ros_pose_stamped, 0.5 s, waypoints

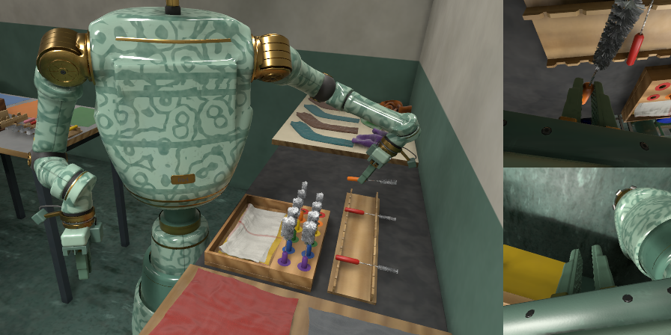R 247 -237 46, 13 -2 -99, -99 9 -13, 15. L 42 588 101, -19 -41 -89, 66 -72 19, 13. Base. Camera 987 -77 646, -86 26 -43, 27 96 5
right_pose: {position: {x: 0.2468, y: -0.2372, z: 0.0463}, orientation: {x: -0.674, y: 0.736, z: -0.050, w: 0.044}}
right_gripper: {position: 0.0149}
left_pose: {position: {x: 0.0425, y: 0.5885, z: 0.1015}, orientation: {x: 0.914, y: 0.335, z: -0.163, w: 0.162}}
left_gripper: {position: 0.0128}
base: {forward: 0.0000, left: 0.0000, turn_left: 0.000}

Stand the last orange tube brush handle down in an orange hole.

right_pose: {position: {x: 0.2468, y: -0.2373, z: 0.0462}, orientation: {x: -0.674, y: 0.736, z: -0.050, w: 0.044}}
left_pose: {position: {x: 0.0863, y: 0.5333, z: 0.1234}, orientation: {x: 0.974, y: 0.123, z: 0.029, w: 0.186}}
left_gripper: {position: 0.0091}
base: {forward: 0.0000, left: -0.0001, turn_left: -0.001}
